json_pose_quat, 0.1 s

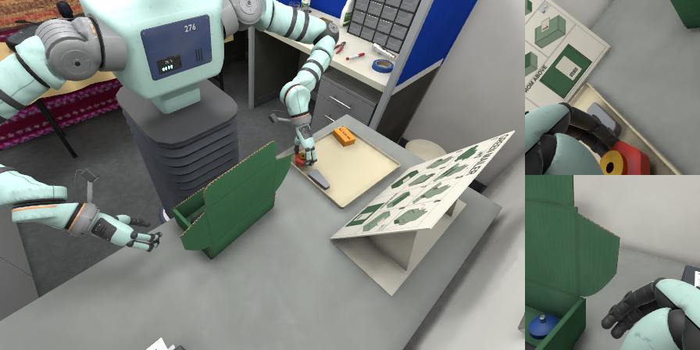R 394 -291 946, -6 64 -77, 100 10 0, 30, tips 13 18 104, 18 60 105, 3 61 105. L 392 213 851, 0 0 -100, -99 17 0, 41, tips 13 -11 104, 18 -64 105, 3 -64 105. Base. Camera 771 -311 1484, -48 45 -75, 65 76 3
{"right": {"position": [0.394, -0.291, 0.946], "rotation": [0.253, -0.632, -0.696, -0.228], "gripper": 0.030, "thumb": [0.013, 0.018, 0.104], "index": [0.018, 0.060, 0.105], "middle": [0.003, 0.061, 0.105]}, "left": {"position": [0.392, 0.213, 0.851], "rotation": [0.000, -0.644, 0.765, 0.001], "gripper": 0.041, "thumb": [0.013, -0.011, 0.104], "index": [0.018, -0.064, 0.105], "middle": [0.003, -0.064, 0.105]}, "base": [0.000, 0.000, 0.000]}

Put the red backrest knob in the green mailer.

{"left": {"position": [0.392, 0.213, 0.878], "rotation": [0.000, -0.644, 0.765, 0.002], "gripper": 0.026, "thumb": [0.015, -0.036, 0.099], "index": [0.017, -0.048, 0.101], "middle": [0.004, -0.054, 0.103]}}
